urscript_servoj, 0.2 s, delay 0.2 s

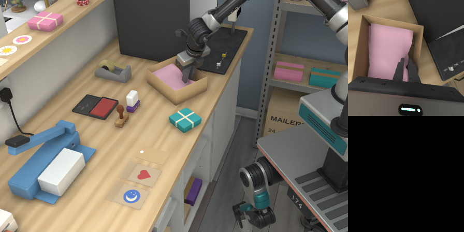R joints -14 58 43 92 105 -48 80, 512 378 884, 35 2 -94, 23 -97 6, 14. Torso joints 243. Camera -665 906 1772, 71 -28 -65, -39 -92 -2
servoj([-0.2445, 1.0080, 0.7536, 1.6046, 1.8275, -0.8302, 1.3929])
rq_move(228)
set_torso([0.243])

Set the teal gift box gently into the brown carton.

servoj([-0.2135, 0.9172, 0.8056, 1.6592, 1.8907, -0.8678, 1.3693])
